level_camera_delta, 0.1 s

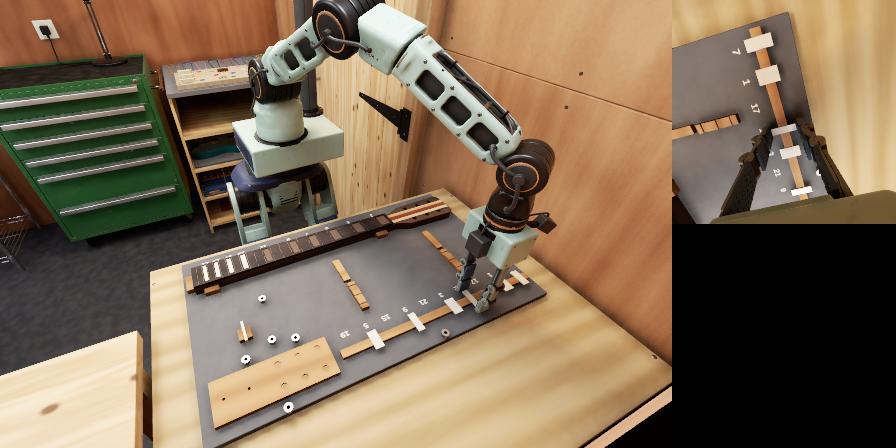R 269 521 414, 0 100 0, 41 0 -91, 40. Base. Camera 561, 0 64 77, 100 1 0

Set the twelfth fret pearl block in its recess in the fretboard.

R500494499500500500497 B500500500
